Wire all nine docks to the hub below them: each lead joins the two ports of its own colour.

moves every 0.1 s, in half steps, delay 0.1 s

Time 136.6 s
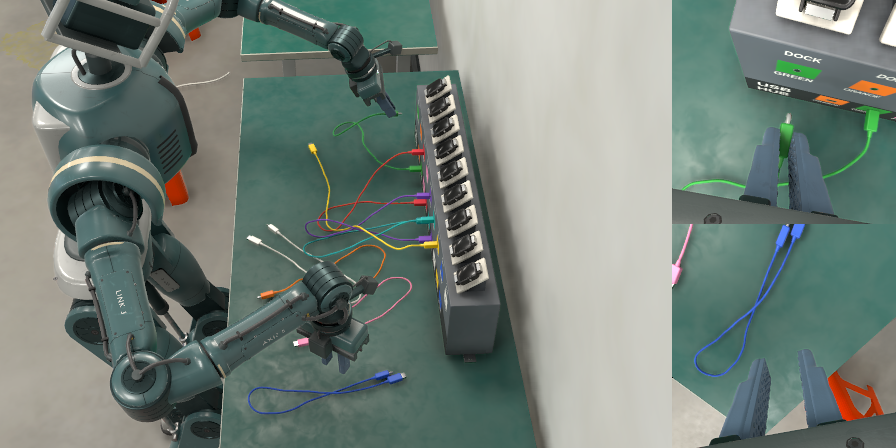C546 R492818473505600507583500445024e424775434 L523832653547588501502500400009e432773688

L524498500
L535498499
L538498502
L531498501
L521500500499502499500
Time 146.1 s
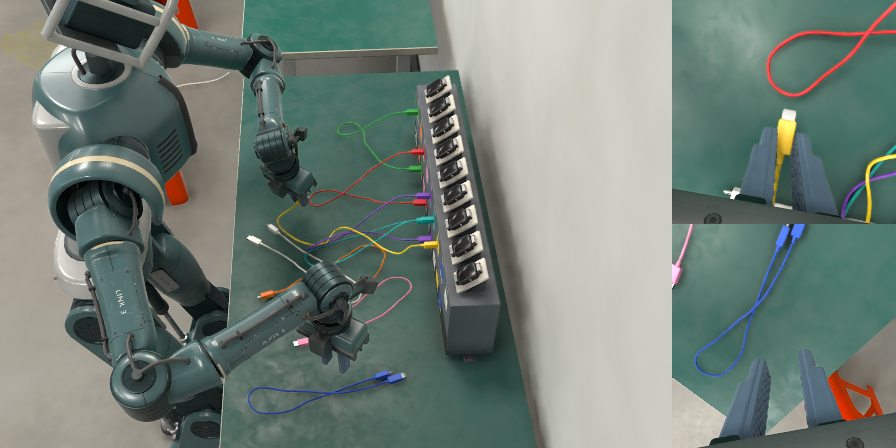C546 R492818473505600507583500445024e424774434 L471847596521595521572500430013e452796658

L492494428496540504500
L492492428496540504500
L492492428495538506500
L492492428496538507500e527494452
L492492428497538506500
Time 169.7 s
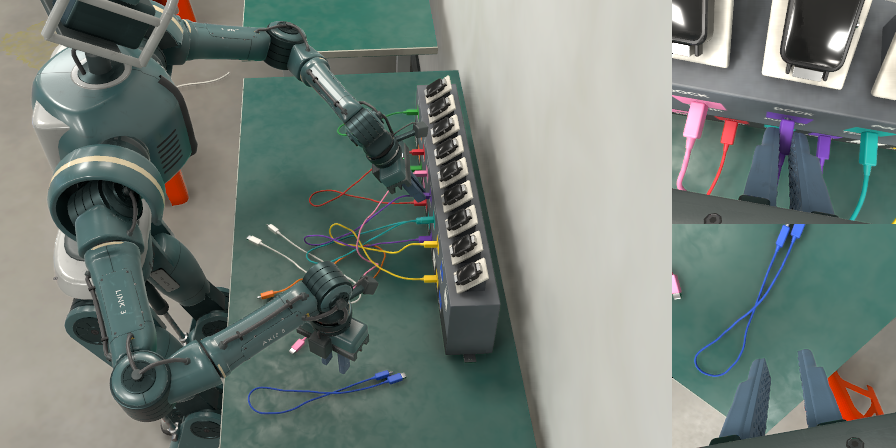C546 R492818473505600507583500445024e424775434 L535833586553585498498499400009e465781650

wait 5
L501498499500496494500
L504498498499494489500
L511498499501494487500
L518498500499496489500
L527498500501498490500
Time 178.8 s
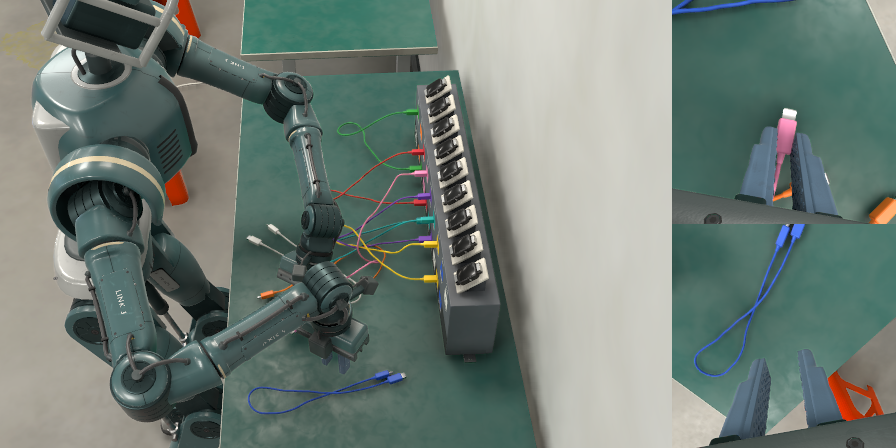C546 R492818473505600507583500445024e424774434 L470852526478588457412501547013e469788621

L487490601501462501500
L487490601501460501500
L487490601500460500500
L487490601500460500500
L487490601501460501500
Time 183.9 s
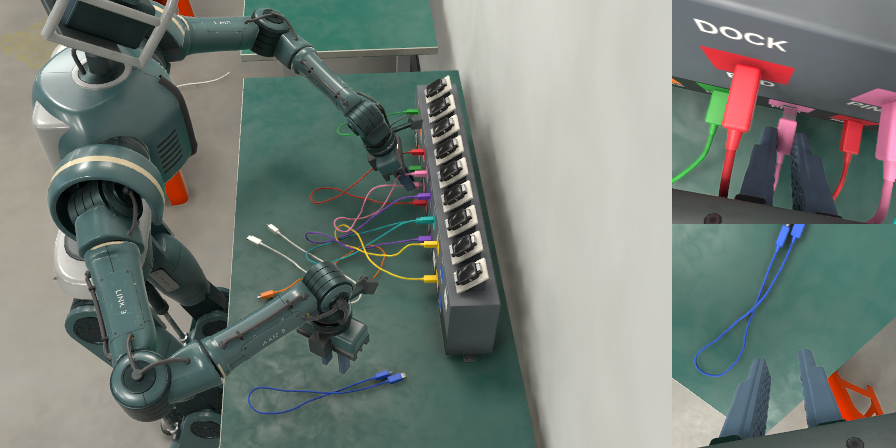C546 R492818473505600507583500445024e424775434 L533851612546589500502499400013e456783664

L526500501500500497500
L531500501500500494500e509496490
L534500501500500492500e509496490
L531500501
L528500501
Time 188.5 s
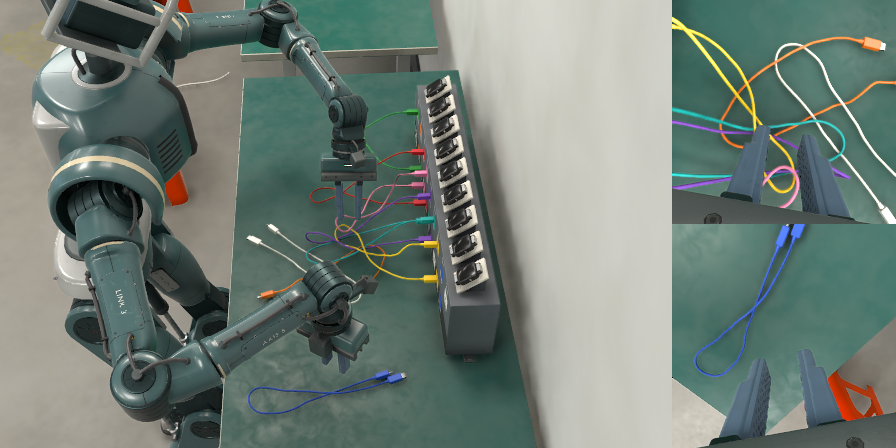C546 R492818473505600507583500445024e424775434 L496833569496588453400500509024e462776660

L477510466500538500500
L478510467500538500500
L480508471500532500500
L483508477500528500500
L482508476500530500500
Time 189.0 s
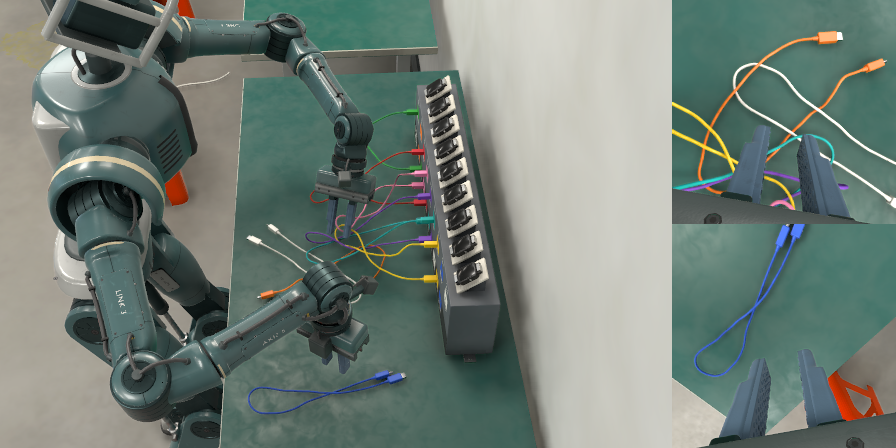C546 R492818473505600507583500445024e424775434 L490836561482588457408500539024e466778651

L480510471500534500500e518498459
L477512466501536501500e519498452
L478510464500538500500
L475510465500540500500
L476512467500540500500
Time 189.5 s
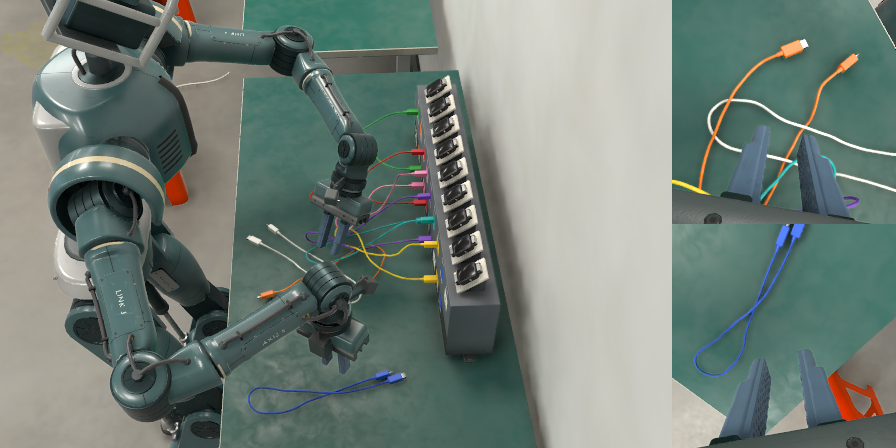C546 R492818473505600507583500445024e424775434 L485839553468588466426500568024e470779639

L476512467500538500500
L475512465500538500500
L475512465500540500500
L475512465500540500500
L475510465500538500500
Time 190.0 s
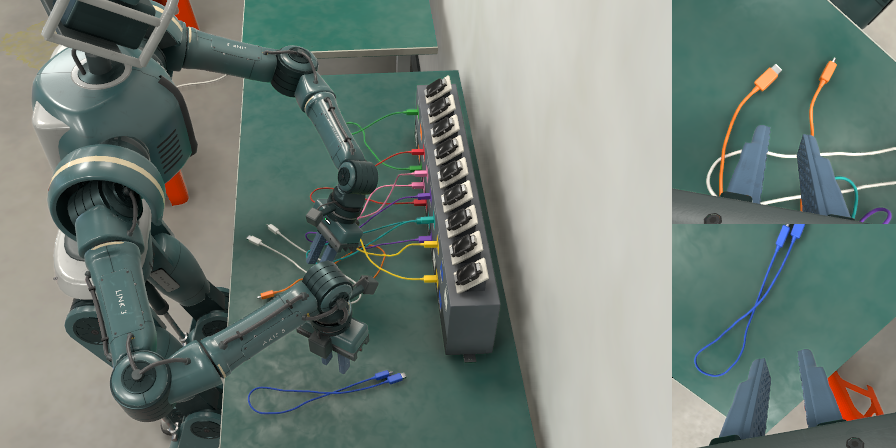C546 R492818473505600507583500445024e424775434 L478842544458588479455500589024e471781623

L474510466500538500500
L476512467500538500500
L477512466499540501500
L477510466499538501500e491494435
L477512469499536499500
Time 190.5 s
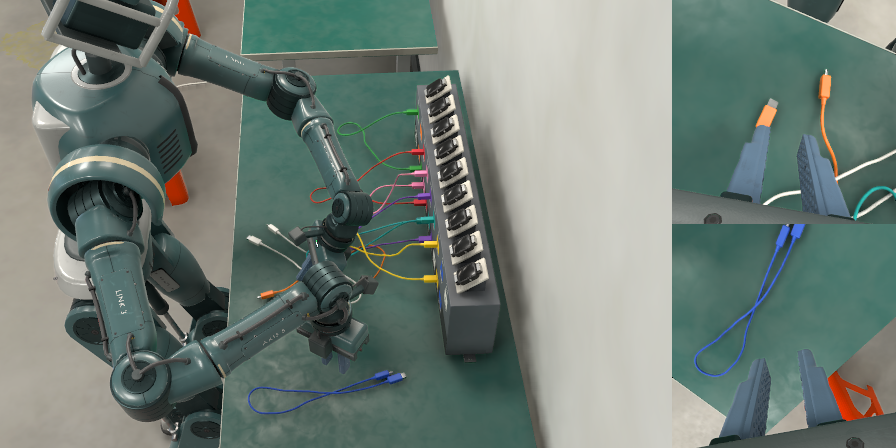C546 R492818473505600507583500445024e424775434 L472845535452588494489501599024e470782606

L485520478500524497500
L491528489500512500500
L497520497500504500500
L499508499
hold
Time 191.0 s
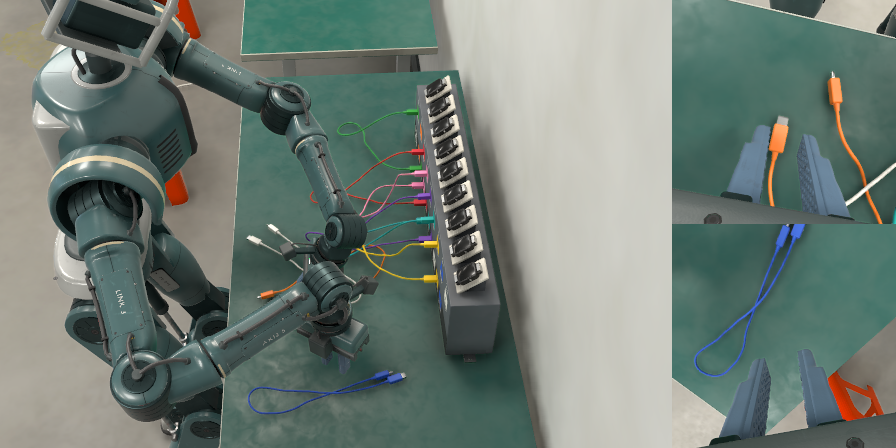C546 R492818473505600507583500445024e424775434 L469849532453588500501501600024e468783600

hold
L503512500500502500500
L504524498
L503534500500502503500
L503536500
L500532500500502500500
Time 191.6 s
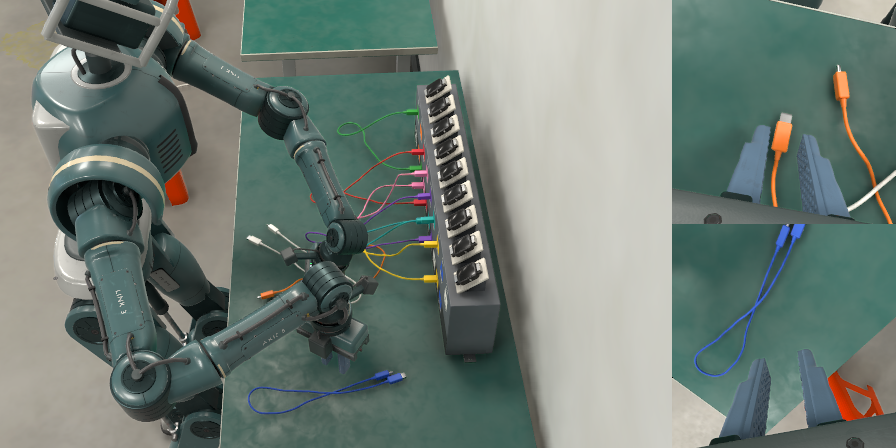C546 R492818473505600507583500445024e424775434 L470854532452588500502501600024e466786596

L500524500
L500514500
hold
hold
L500498500500500500476
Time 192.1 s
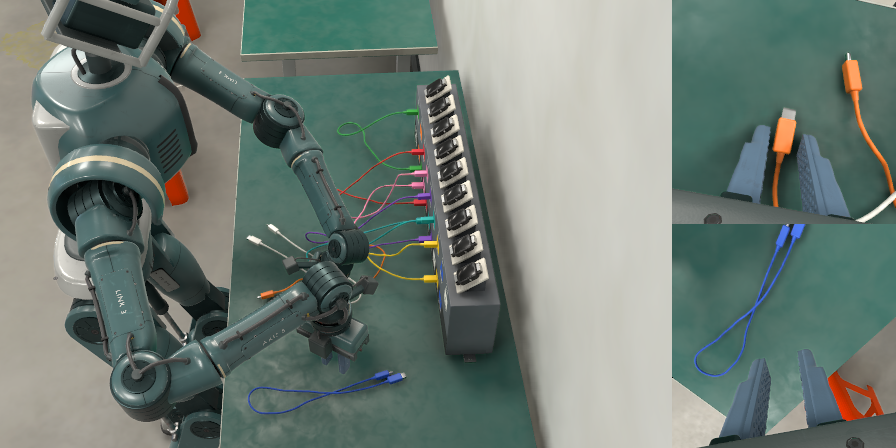C546 R492818473505600507583500445024e424775434 L470859532452588501503501600024e464787595

hold
hold
hold
hold
hold
L500484500
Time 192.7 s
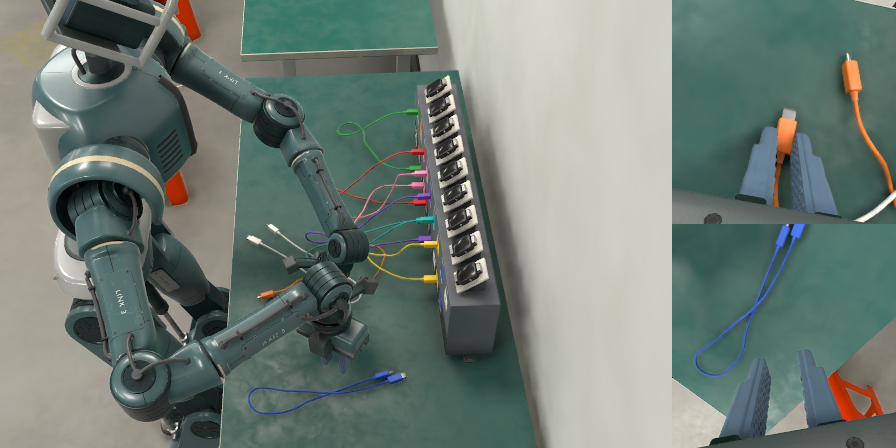C546 R492818473505600507583500445024e424775434 L470858532452588501503501600013e464787595

L499470507500498500500
L497468543500492500500e528486571
L490478583500484500500e532490617
L487484607500480500500
L486486611500480503500
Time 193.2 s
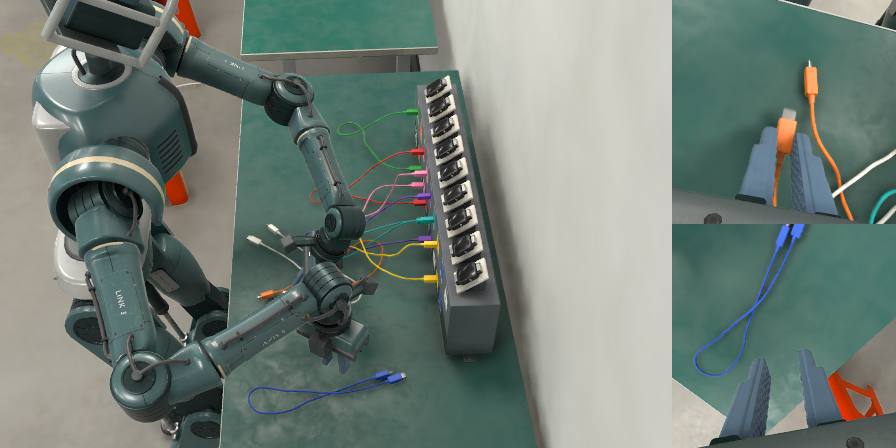C546 R492818473505600507583500445024e424775434 L468852546453588496494501600013e470785616

L486488611500480503500
L486488611501480501500e484488628
L486488614501480501500e477480624
L486488614501480501500
L486488611500480500500
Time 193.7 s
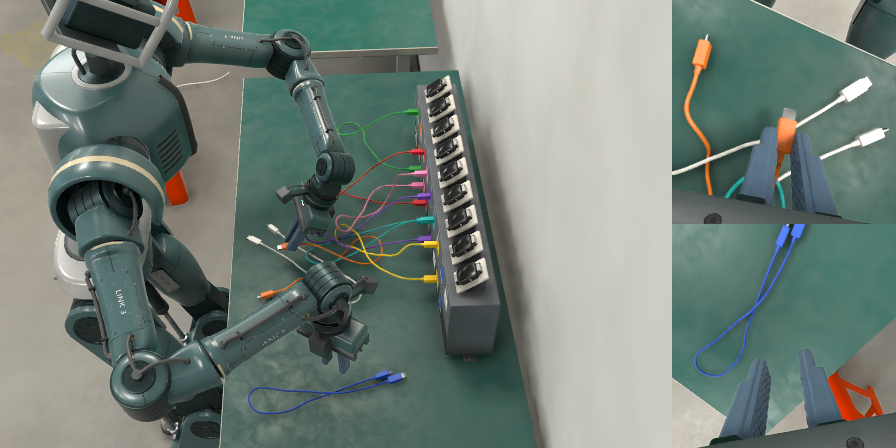C546 R492818473505600507583500445024e424775434 L465849575454588488475501597013e465782650

L486488611500480500500
L486488611501480501500
L486488611501480501500e430472596
L486488611500480500500e424468588
L486486611500480500500e421464579
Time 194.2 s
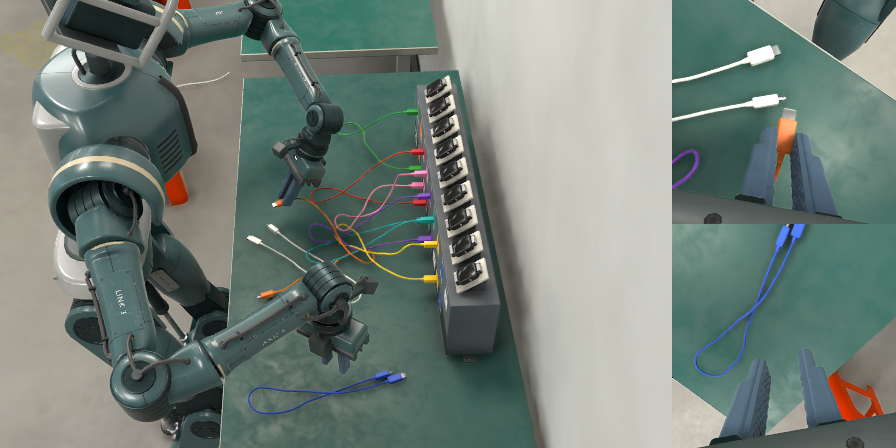C546 R492818473505600507583500445024e424775434 L461845604458588479458501591013e447775677

L487476601501482501500
L489464587501484501500
L496448553500488500500
L501442523500488500500
L509456505501480501500
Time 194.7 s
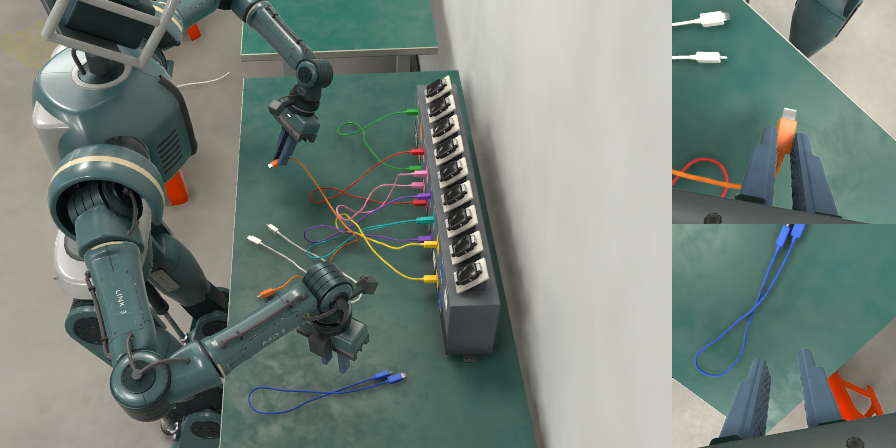C546 R492818473505600507583500445024e424775434 L459835622461588474445501584013e431767689

L516478503501468501500
L520492505500462500500
L520496505500460500500
L520498505500460500500
L519498506499460499500
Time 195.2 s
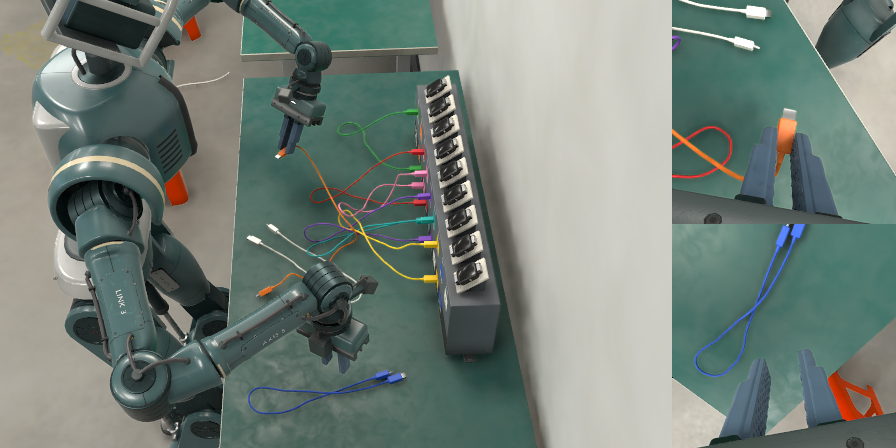C546 R492818473505600507583500445024e424775434 L464832623471588463422500562013e426765692

L519498506499460499500
L519498506500460500500
L520498505500460500500
L520498505500460500500
L520498505500460500500
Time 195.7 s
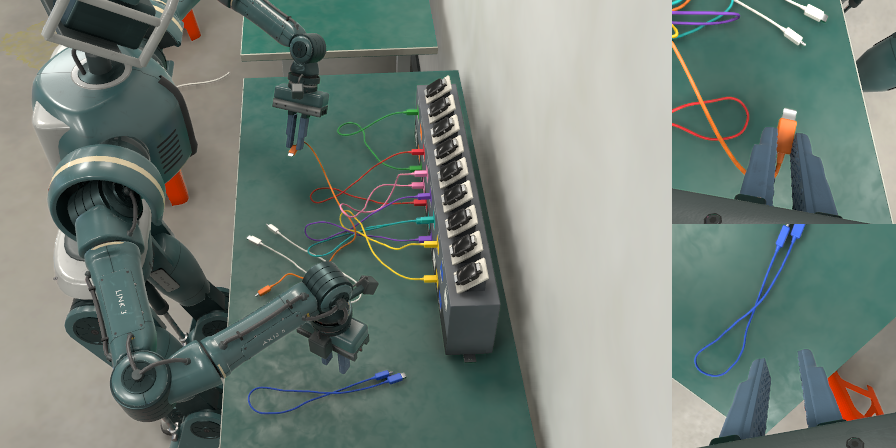C546 R492818473505600507583500445024e424775434 L469831624486588455405500530013e420763694

L519498506500460500500
L520498507501460499500
L522498506501460499500
L522496506500462500500
L523496507500462500500
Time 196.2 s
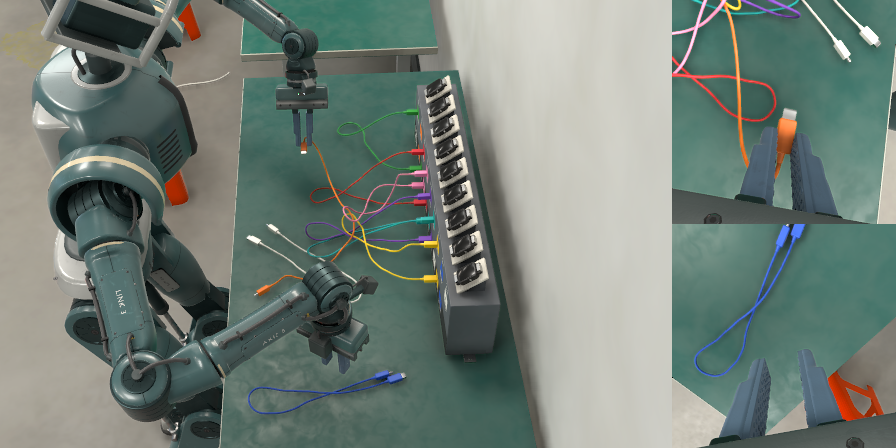C546 R492818473505600507583500445024e424775434 L474830626503588453400500494013e415762695

L523498507500460500500
L523498507499460499500
L525496509499460499500
L526496510500460500500e499490501
L526496507500460500500
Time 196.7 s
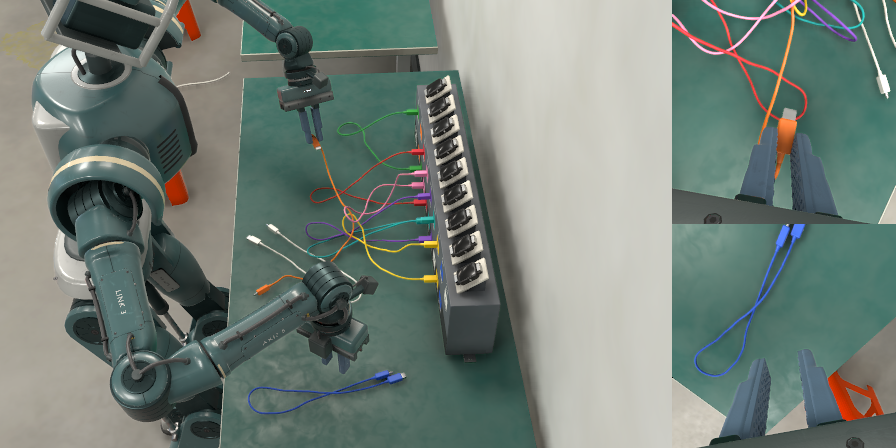C546 R492818473505600507583500445024e424775434 L481830628519588457409500459013e413761696

L526496507500460500500
L525498509500460500500
L527498508500460500500
L529496510500460500500
L530496511500460500500
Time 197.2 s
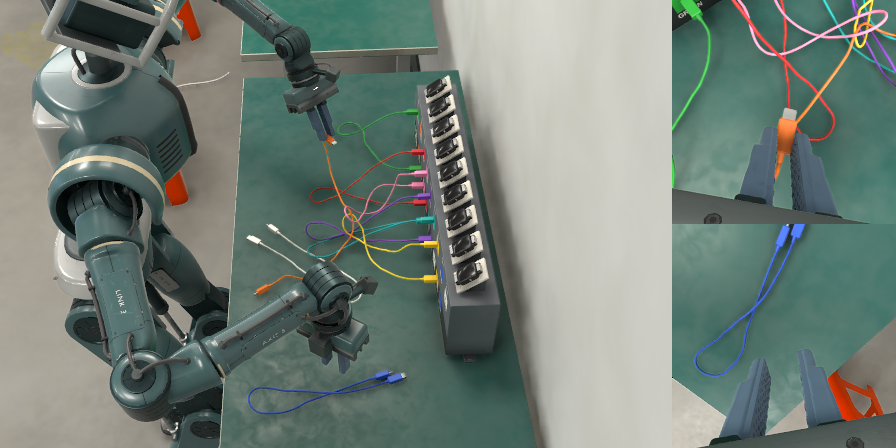C546 R492818473505600507583500445024e424775434 L488829630533588466429500429013e414761696

L533496511500460500500
L536496511501460499500
L537494512501460499500
L539494513500458500500
L540494515500458500500
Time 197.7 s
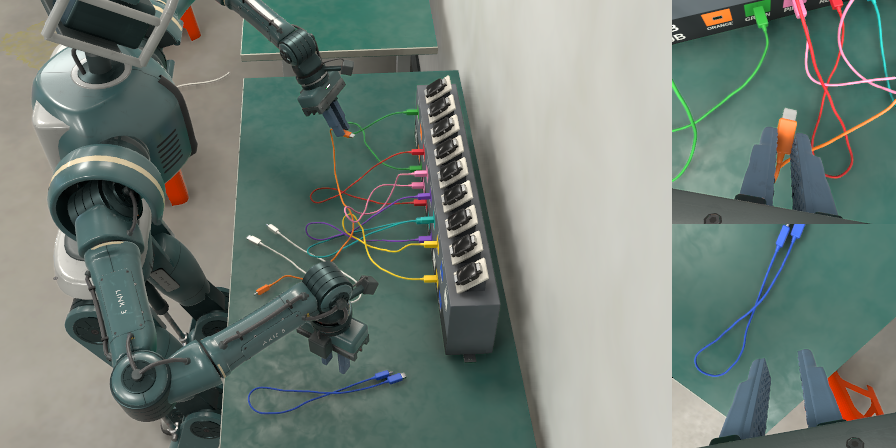C546 R492818473505600507583500445024e424775434 L497828633543588481459500409013e420763694

L545494513500460500500
L553492516500460500500
L565494518500460500500
L577506518499464499500e561506471
L580526518499472499500e556512470
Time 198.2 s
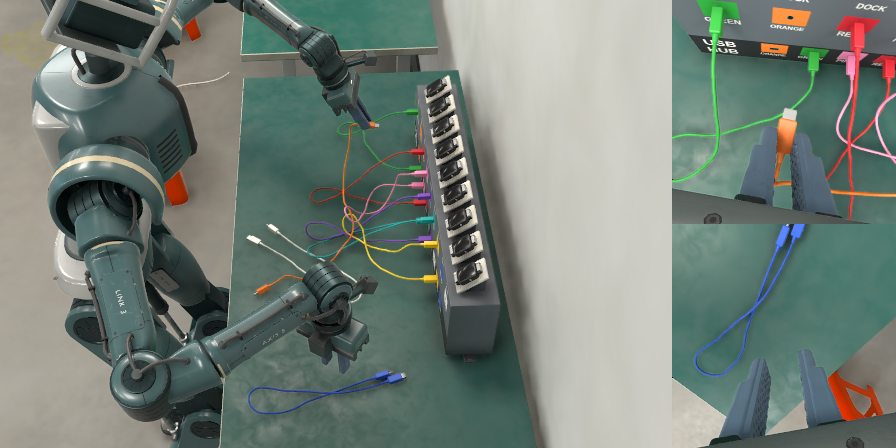C546 R492818473505600507583500445024e424775434 L513827638547588497493500400013e432765689

L560550514500482500500
L532572507500492500500
L514582502
L510578501
L508564500
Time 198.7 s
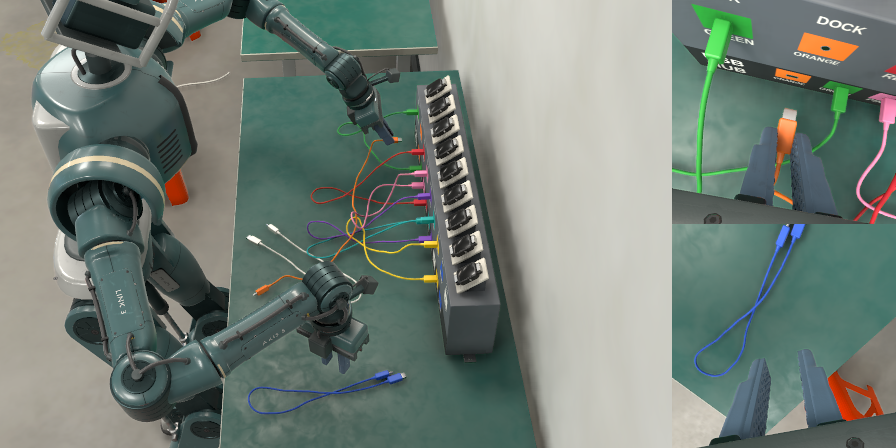C546 R492818473505600507583500445024e424775434 L522844639547588500502499400013e440773683

L506546500
L503526500
hold
hold
hold
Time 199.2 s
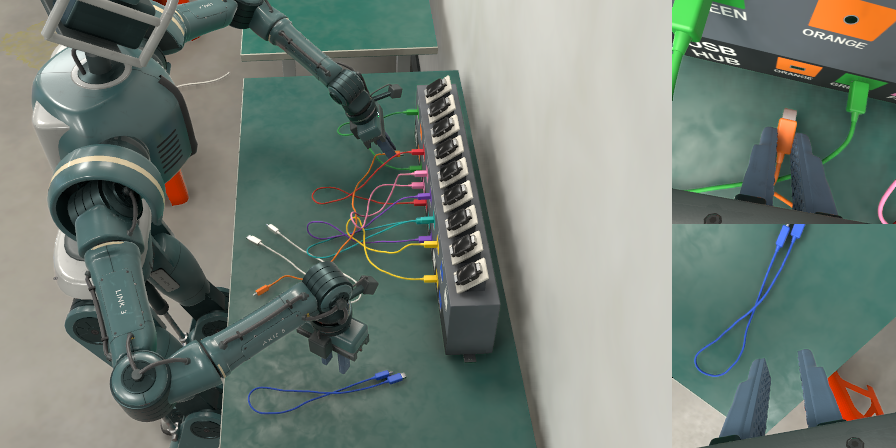C546 R492818473505600507583500445024e424775434 L523851639547588500502499400013e441776681

L510498501
L523498502
L534498501
L540498501e524498482
L534498501e523496483
L523500502
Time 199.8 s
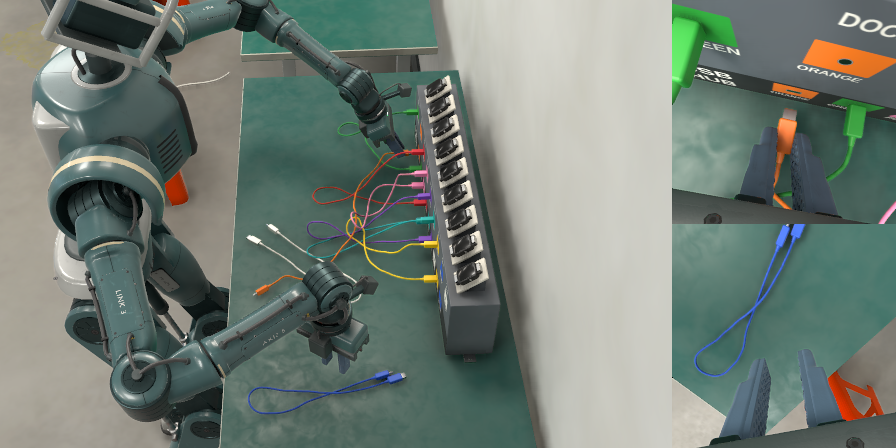C546 R492818473505600507583500445024e424775434 L530850640547588500502499400013e446776678

L516502501
L516500501
L521498500500498497500
L528498501500498494500
L531498501
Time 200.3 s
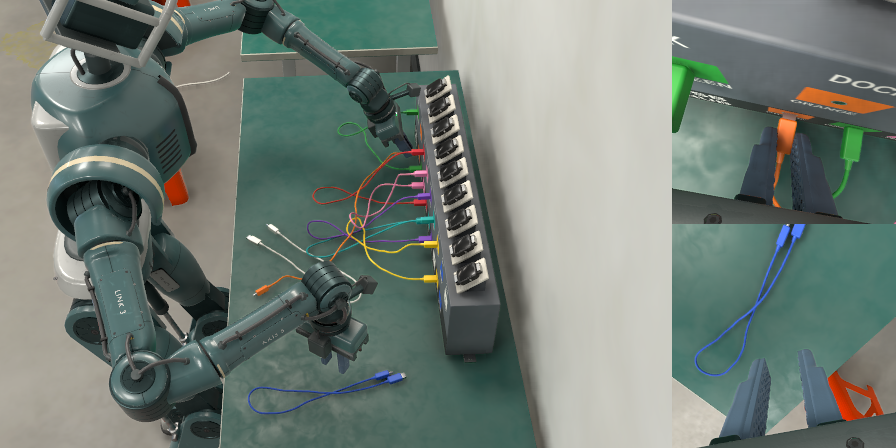C546 R492818473505600507583500445024e424775434 L534851640547588500502499400013e448776676

L531498501501500493500
hold
L530498503500502492500
L517498502500502494500
L506498503500502497500
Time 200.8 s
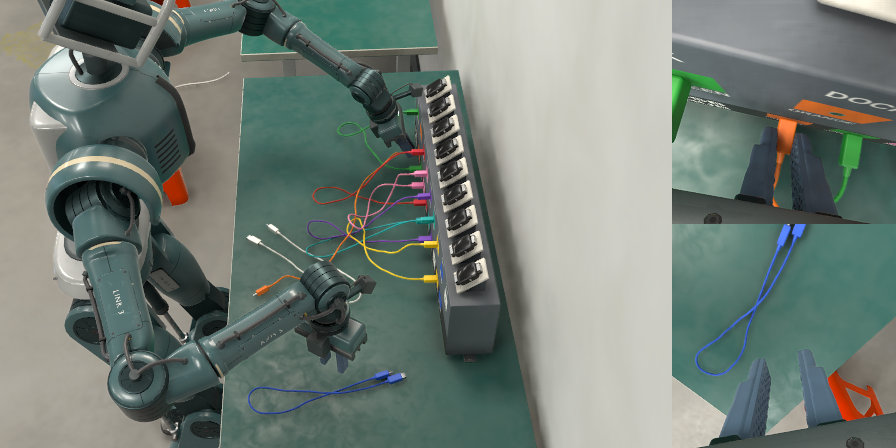C546 R492818473505600507583500445024e424775434 L534851640546589501502499400013e448776675

L504498501
L506498500499500499500
L506498500
hold
hold
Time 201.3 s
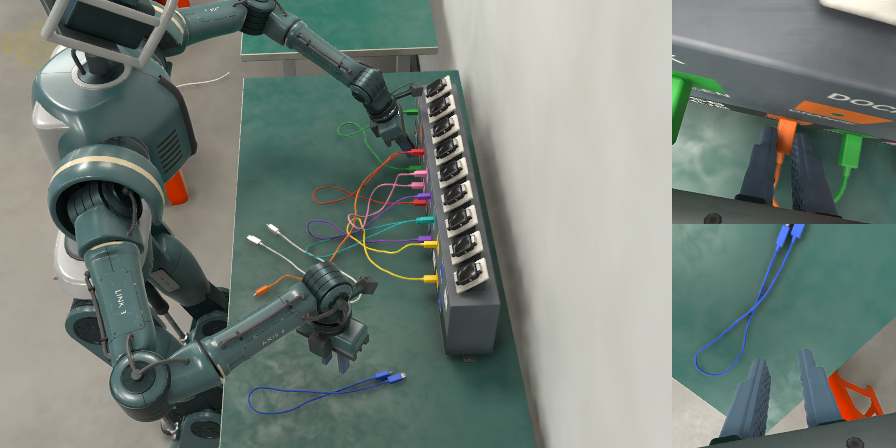C546 R492818473505600507583500445024e424775434 L534851640546589500502499400013e448776676

hold
L504500501501500499511
hold
L501500499
hold
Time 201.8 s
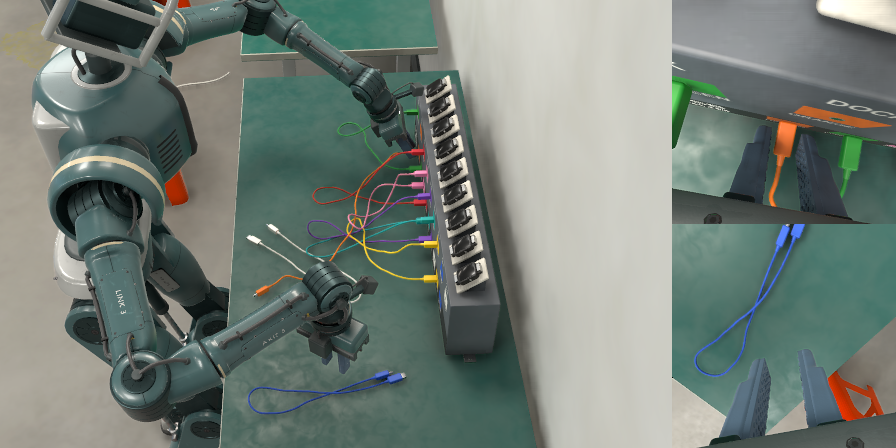C546 R492818473505600507583500445024e424775434 L535850640546589500502499400024e448776676

R500502500 L497498500
R506508505501504499500 L493486502
R513516512505510497500 L486466501
R524528521509520492500 L474436499
R531536528514528488500 L463414499500502500500e471458536
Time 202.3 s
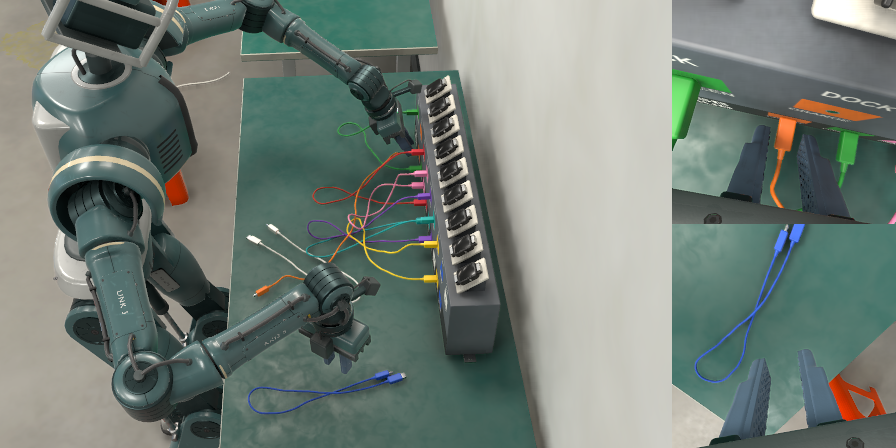C546 R494821474506599509580500441024e424777435 L532846640547588501502499400024e446773679

R531538528514528488500 L452404503499506501500e461454540
R531536525512526487500 L448408507499510504500e458456538
R530536527512526487500 L452434511500516508500
R531536528511526485500 L458464514501522511500
R531534525509524487500 L460486515501528511500
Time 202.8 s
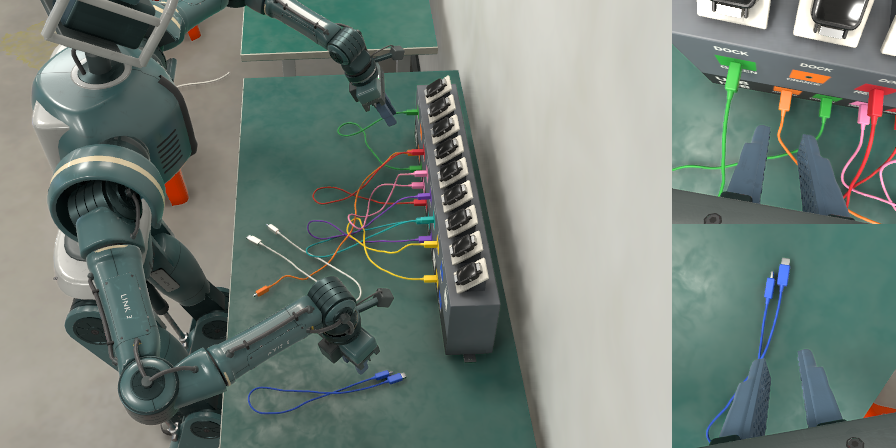C546 R502830481521596517563500423024e424783437 L520825641544590497493500400024e436764687

R528530523508522488500 L459490519502530513500
R530532524509524487500 L459492519502530513500
R535538526509528484500 L461494519502530513500
R538544529509530484500 L464496519505528512500
R537544528508528483500 L466496517505528512500
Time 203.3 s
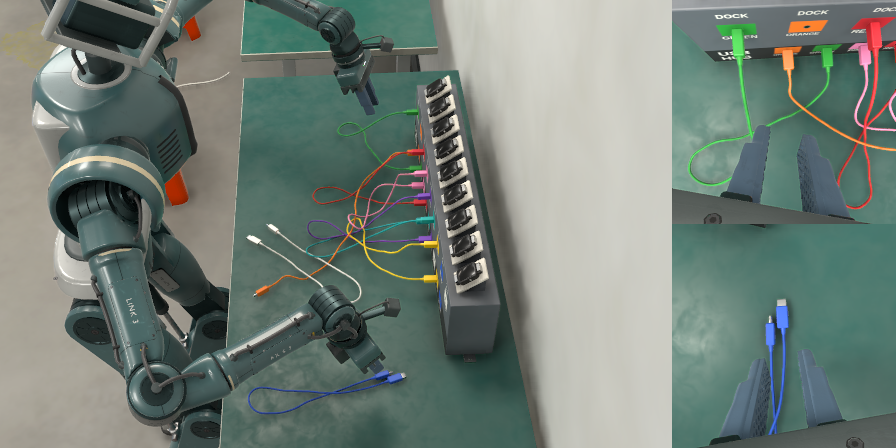C546 R511840488537591518544500410024e425792441 L510822646532594488467499406024e428761691

R526544518505520488500 L463494518505530512500
R512540508503508494500 L459494519506530511500
R503524503 L461494519506528511500
R500508500 L466494517506526508500
L464494519508528509500
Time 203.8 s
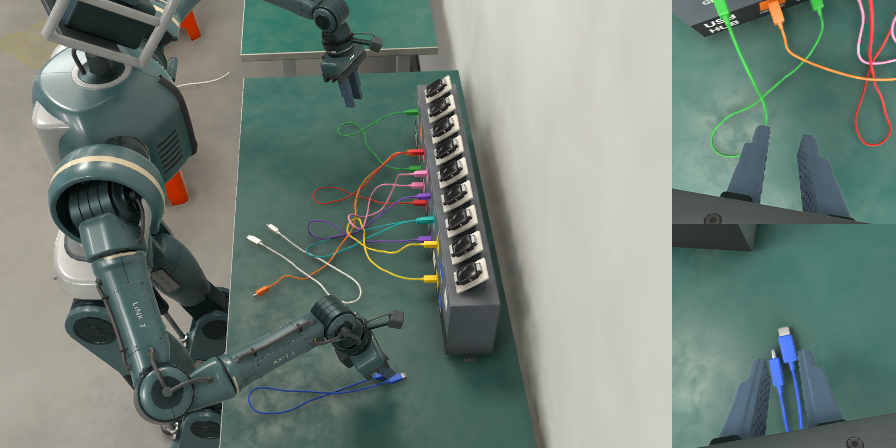C546 R515849491545588517533501406024e425797445 L500821651519597487444500417024e423760693

L457492521509532511500
L454492521511534512500
L456492522510534509500
R500500500500502500500 L466496517509526508500
L478498513506516505500
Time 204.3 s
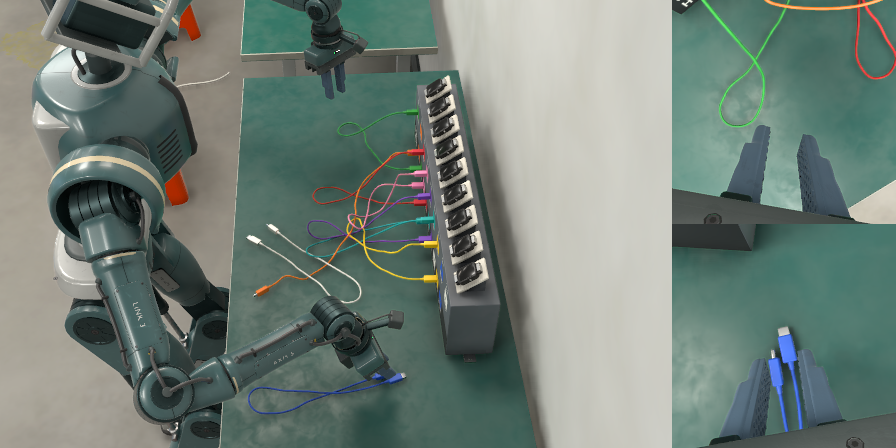C546 R515849491545588516533501406024e425797445 L489819656508599492423501437024e418758695

R500500500500500500500 L490498505503508503500
R500500500
L500500500
hold
R499500499500500500484
R491506498
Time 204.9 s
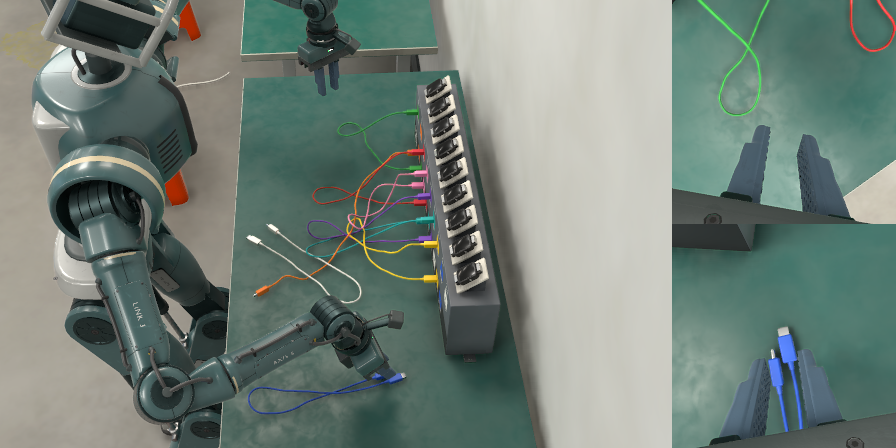C546 R515849491545588516533501406023e425797445 L487819657506600493419500441024e418758695

R481512494500498500500
R468518488
R462522485500496500500
R468528488
R480530493
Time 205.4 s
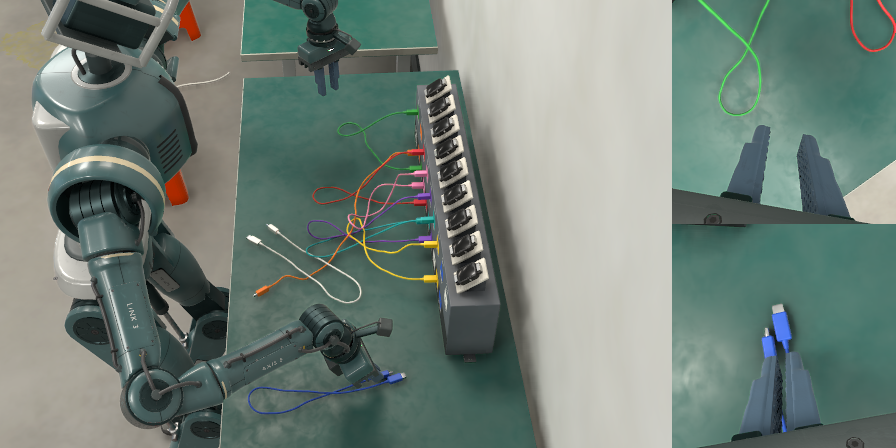C546 R509853488544588517535501406005e419795441 L487819657506600493420500441024e418758695

R490526496
R496520499500500500528
R500512500
hold
hold
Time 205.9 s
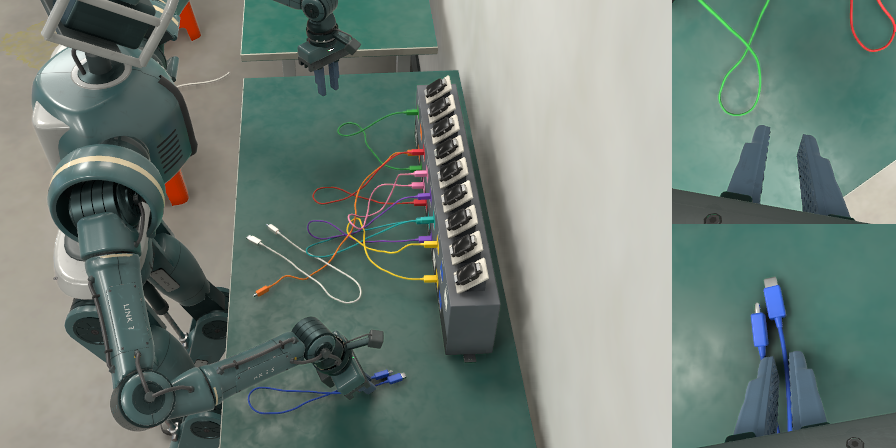C546 R507858488545588517535500406020e418796441 L487819657506600493420500441024e418758695

hold
hold
hold
hold
hold
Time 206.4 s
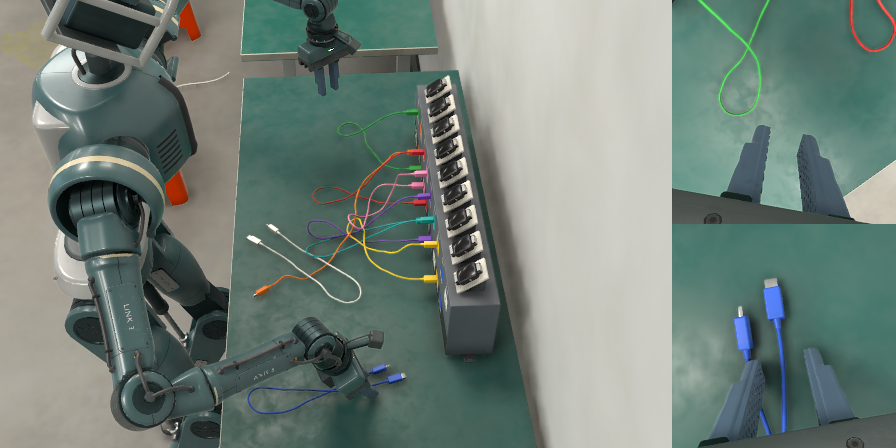C546 R507858488545588517535501406033e418796441 L487819657506600493420500441024e418758695

hold
hold
R500502500500500500485
hold
hold
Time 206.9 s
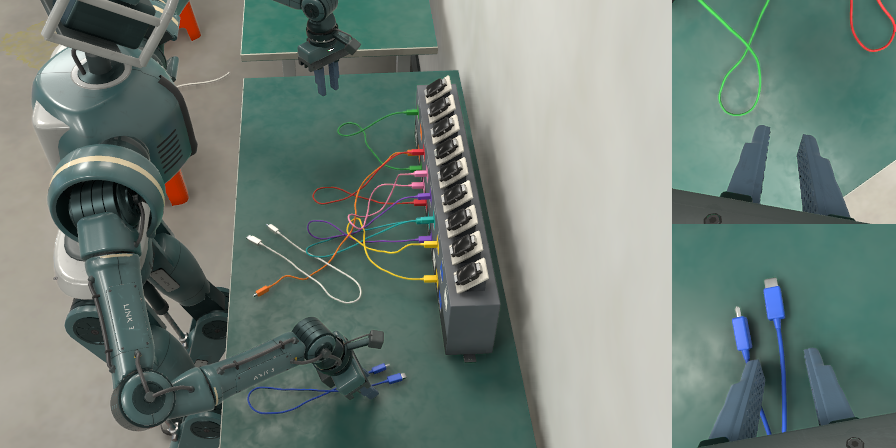C546 R507858488544588517535501406026e418796441 L487819657506600493420500441024e418758695

R500498500
R506498503
R514498505500502500500
R523500507500504500500
R529498507500506500500
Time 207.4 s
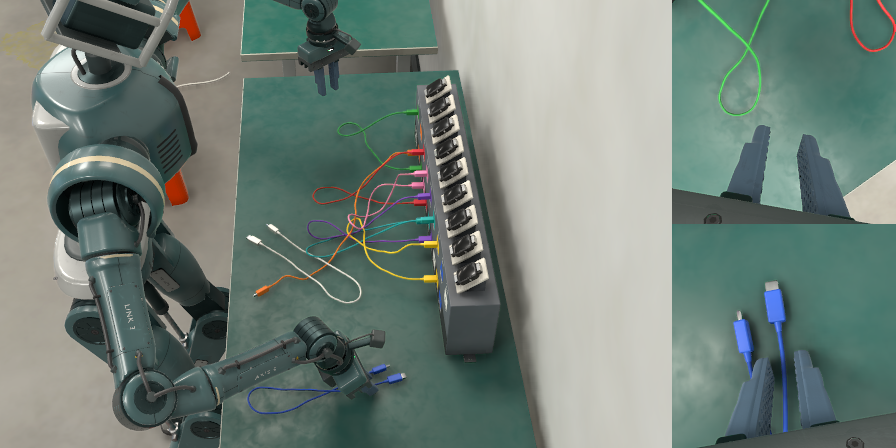C546 R509858489545588517534501406018e420797443 L487819657506600493420500441024e418758695

R530500508
R530500511501504499500
R527502508
R526500507
R519500506
